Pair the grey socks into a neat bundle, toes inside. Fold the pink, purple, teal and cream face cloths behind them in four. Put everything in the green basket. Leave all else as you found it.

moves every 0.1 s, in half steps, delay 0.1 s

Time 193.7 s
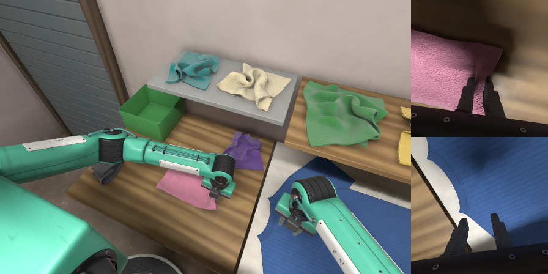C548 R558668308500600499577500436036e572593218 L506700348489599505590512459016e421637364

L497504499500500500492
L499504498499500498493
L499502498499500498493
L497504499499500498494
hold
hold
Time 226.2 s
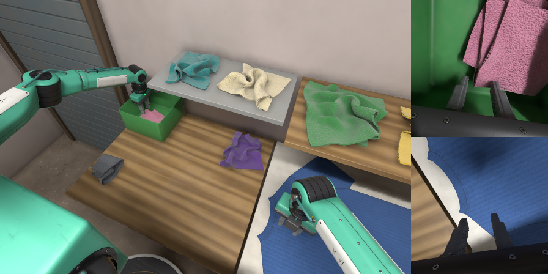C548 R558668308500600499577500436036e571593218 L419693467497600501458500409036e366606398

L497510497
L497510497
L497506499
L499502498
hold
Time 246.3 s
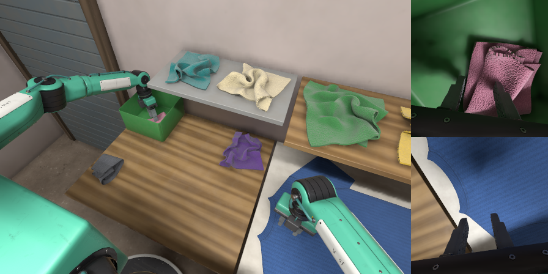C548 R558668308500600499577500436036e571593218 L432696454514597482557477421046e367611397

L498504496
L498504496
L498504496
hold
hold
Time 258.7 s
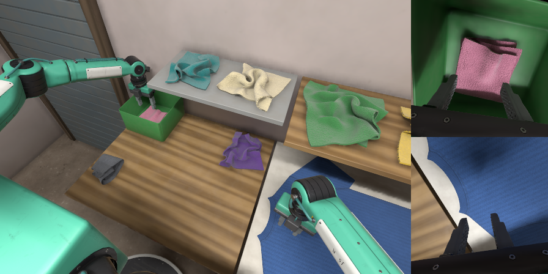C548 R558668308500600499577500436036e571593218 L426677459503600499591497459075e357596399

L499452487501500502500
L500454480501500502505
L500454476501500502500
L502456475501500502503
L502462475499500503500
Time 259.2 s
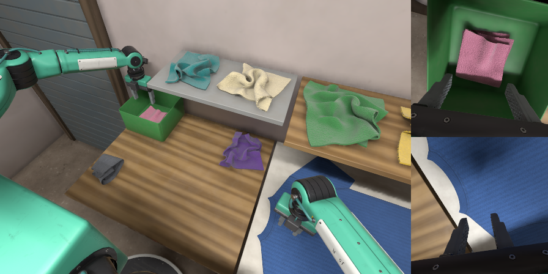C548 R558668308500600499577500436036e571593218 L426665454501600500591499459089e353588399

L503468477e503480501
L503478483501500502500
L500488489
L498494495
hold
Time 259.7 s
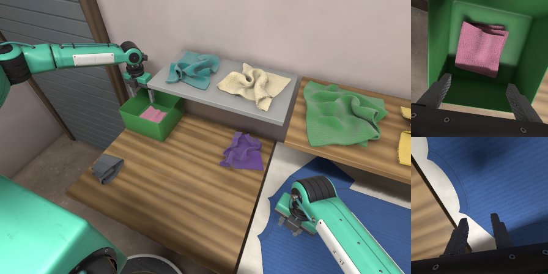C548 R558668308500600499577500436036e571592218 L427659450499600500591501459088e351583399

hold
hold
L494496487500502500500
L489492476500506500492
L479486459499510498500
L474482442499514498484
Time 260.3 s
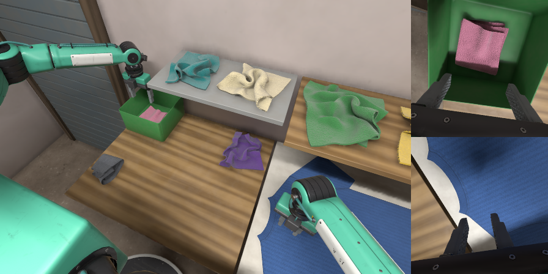C548 R558668308500600499577500436036e571592218 L426658448499600500590501457087e349583399

L471482427500518500500e449482488
L472484418500522500490e450484487
L475488417500522500500e455492488
L479492420498522501500e462494489
L485500419500526500500e472494491
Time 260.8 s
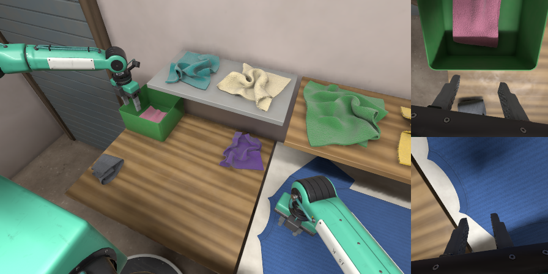C548 R558668308500600499577500436036e571593218 L420654428500600501582500442061e334579395

L495508417503530501500
L510518410504530505500
L525526405504532505500
L539532407504532505500e549508515
L551536413504532505497e570506519
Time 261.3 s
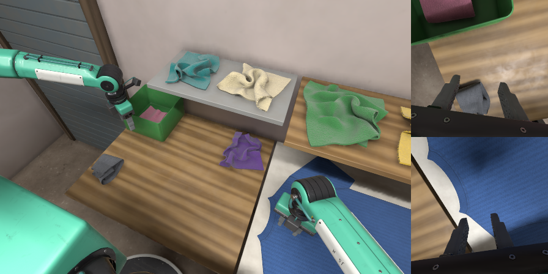C548 R558668308500600499577500436036e571592218 L421658405498600504563504422061e332579395

L559534432504532505500
L566532448503532503494
L573530458504532500500
L580532464506532499495e600518507
L587532465507532501500e605518503
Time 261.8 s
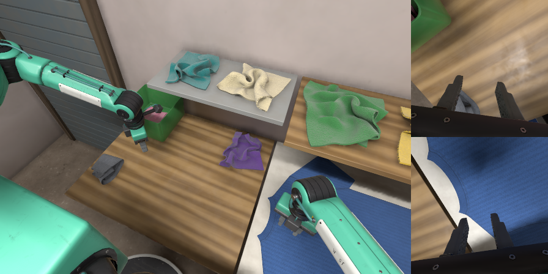C548 R558668308500600499577500436036e571593218 L439667387497600509536510407053e354582399

L593530462506532499495e606520496
Re501500502 L594530464506532499500e605520490
L591528468506532499495e601520485
L586526472508532499500
L582528474508532499496
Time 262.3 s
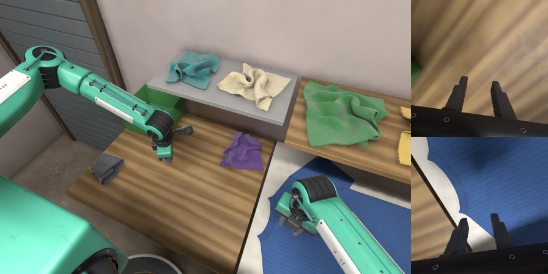C548 R558667308500600499577500436036e571593218 L465676378500599516506516401038e383587397

L576520479506530499500
L567518483504526500500
L561516490504520498500
L560514497503516497500e551514477
L559512504503516497500e547512477
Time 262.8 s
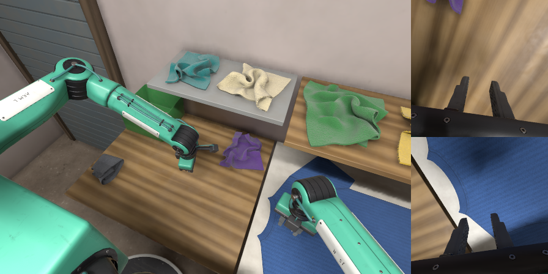C548 R558668308500600499577500436036e571593218 L486683373504598520480521404034e402593391

L561512508502516499500e546516475
L559510513502516499500
L555510519503516497500
L547506521503512497500
L535504519502510499500
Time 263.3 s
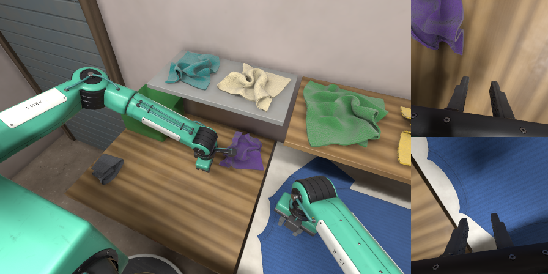C548 R558668308500600499577500436036e571593218 L503686376508597521466523409034e414597385

L524500513502508499500
L513500509501506497500
L504498505
hold
hold
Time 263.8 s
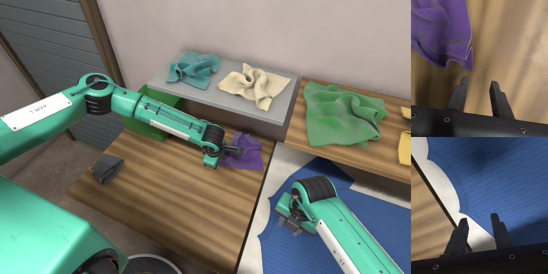C548 R558668308500600499577500436036e571593218 L509687379510597521460524412034e418599382

hold
L501498502
L504498505498498501500
L508500507495498502500
L511502510493498503500
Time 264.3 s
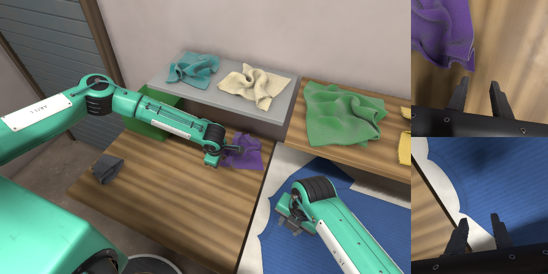C548 R558668308500600499577500436036e571593218 L510687380510597520461523411034e418600382

L513506514493496503500
L513510514491496504500
L509512509493498503500
L502514504496498502500
L499520503e512512488
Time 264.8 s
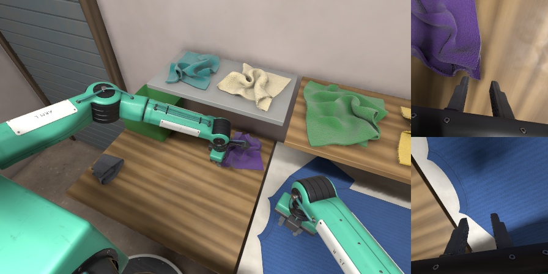C548 R558668308500600499577500436036e571593218 L514690384505599513462514409034e422604378

L499524503
L500522500
L498520501
L497516499
L497510499
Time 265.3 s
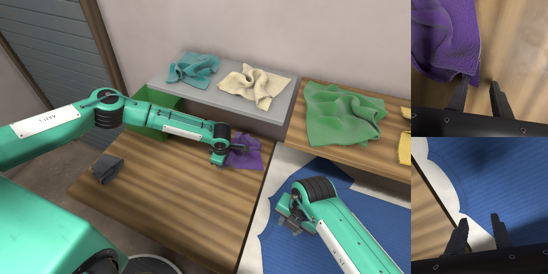C548 R558668308500600499577500436036e571593218 L514697384505599513462514408034e424608376

hold
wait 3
L497498499
L497500499
L497502499
L497504499
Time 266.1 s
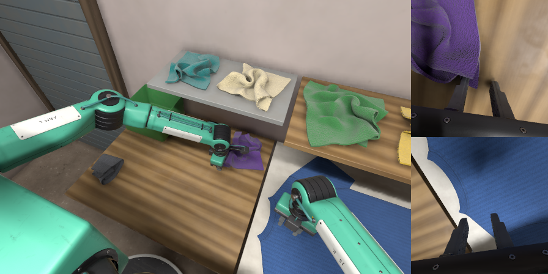C548 R558668308500600499577500436036e571593218 L514698384505599513463514408034e424609375

hold
L497502499
L497502499
L497502499
L498502501
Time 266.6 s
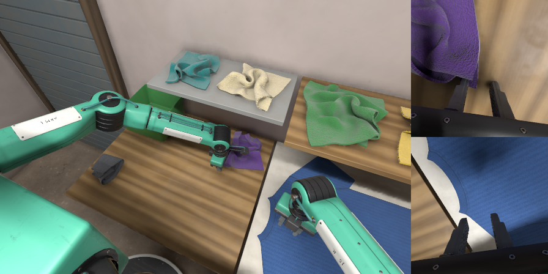C548 R558668308500600499577500436036e571593218 L514699384505599513462514408034e424610375

L497504499
L497504499
hold
hold
hold
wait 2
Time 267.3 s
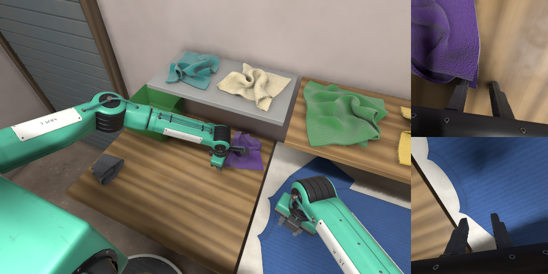C548 R558668308500600499577500436036e571593218 L514700385505599513462514408033e424611375

L497502499500500500494
hold
hold
hold
L497502499502500499493
hold
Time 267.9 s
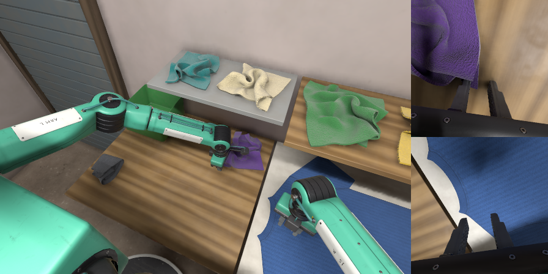C548 R558668308500600499577500436036e571593218 L514700385505599513462514408021e425611375

L497502499500500500493
hold
L497500499499500498493
L497500499499500498493
L497502499
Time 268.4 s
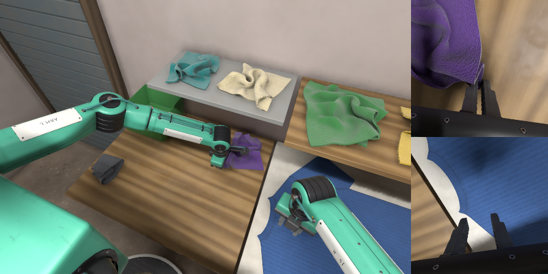C548 R558668308500600499577500436036e571593218 L514700385505599513463514408007e424611375

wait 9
L497504499
L497502499
hold
hold
hold
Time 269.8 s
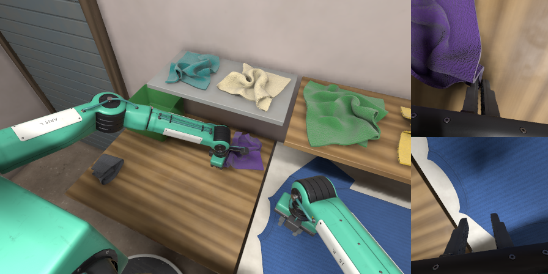C548 R558668308500600499577500436036e571593218 L514700385505599513463514408006e424611375

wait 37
L492500497502500499500
L487496495
L476486491504500498500
L466476487505498498500
L458472484505496498495
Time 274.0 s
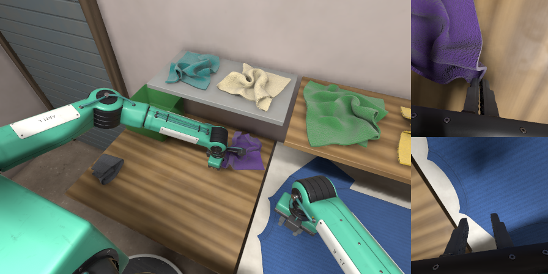C548 R558668308500600499577500436036e571593218 L511698383506599515463517409004e422609377

L452474482506496499500
L450480481
L447490480502500499500
L447494480500500500500e468484521
L446496478e469486519
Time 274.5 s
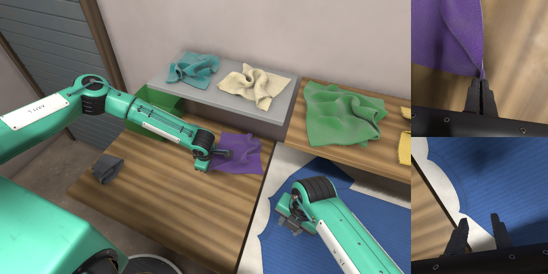C548 R558668308500600499577500436036e571593218 L498694378507598519465521409002e411603386

L446496478498500501500e466492518
L445496481e466492518
L445496481498502501500e470490516
L445498481496502502500
L445498481
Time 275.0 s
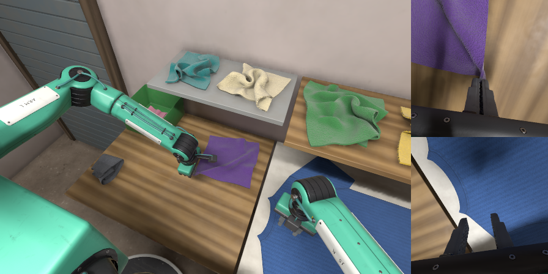C548 R558668308500600499577500436036e571593218 L484693373507598518464519409002e402599391

L444498479
L444498479498500501500
L443498482
L442498483498502501500
L441498481
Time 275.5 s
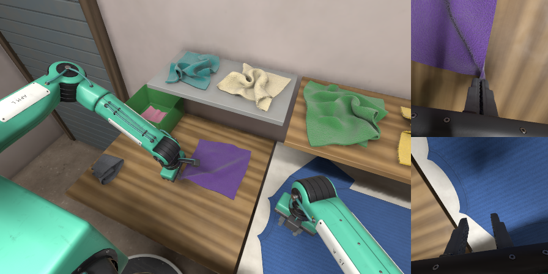C548 R558668308500600499577500436036e571593218 L469693368507598516464518409002e391597395

L441498481499500503500e465492509
L442498483497500503500e467490509
L441498481e460496509
L441500481498502501500e458500508
L444498484e461498507
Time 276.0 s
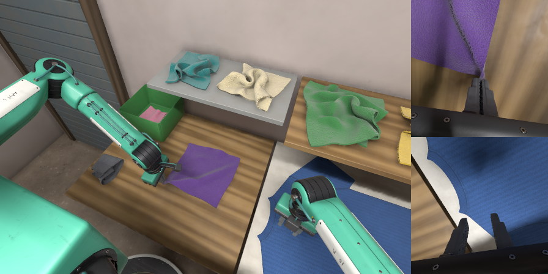C548 R558668308500600499577500436036e571593218 L453693363506599515462516409002e380596398

L452500487498500501500e469496505
L467500491
L480498494
L489498496
hold
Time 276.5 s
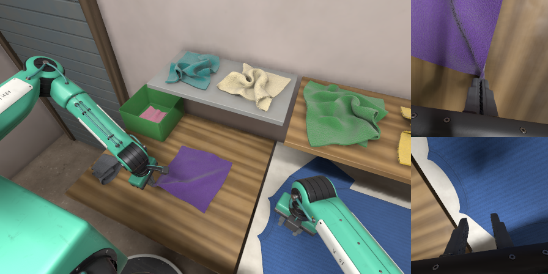C548 R558668308500600499577500436036e571593218 L444693360505599514462515409002e373595399

hold
hold
R486498504502504499500
R474500510503508501500
R453502517503516501500
R435504525503524501500
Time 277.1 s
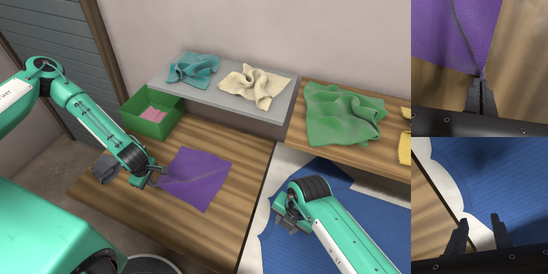C548 R555668310499600500574501433036e572593219 L444693360505599514462515409002e373595399

R420508532503530501500
R415510534504534500500
R415512534504536500500
R418512533504536500500
R422514531504536500500
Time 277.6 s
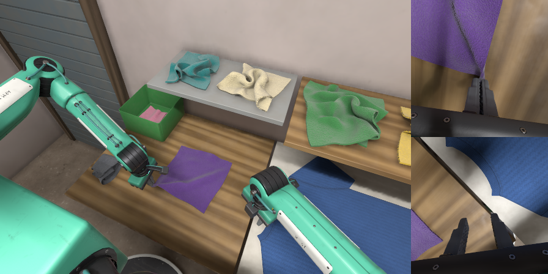C548 R533671319500600503550503413036e574601232 L444693360505599514462515409002e373595399

R425516529505536502500e498532569
R431516527503536503500
R433516526504536500500
R438518524504536500500
R444520521505536502500
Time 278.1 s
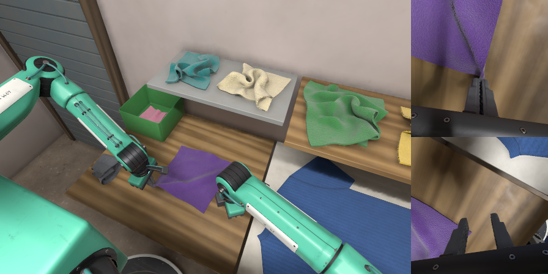C548 R514676326501600506518506402036e574610250 L444693360505599514462515409002e373595399

R448520521505536502500
R454520519503536501500
R457522517503536501500
R463522515504536500500
R468522512504536500500
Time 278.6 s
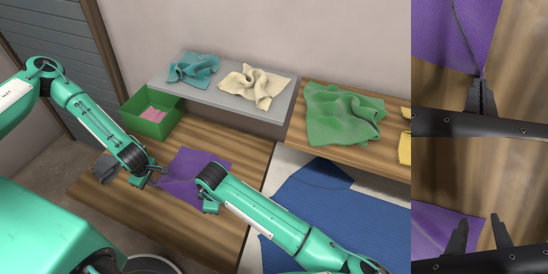C548 R502682332502600509483509402036e569621263 L444693360505599514462515409002e373595399

R474522510504532500500
R475524509503522501500
R479528507500514500500e488520521
R481530506500510500500
R485530505502510499500
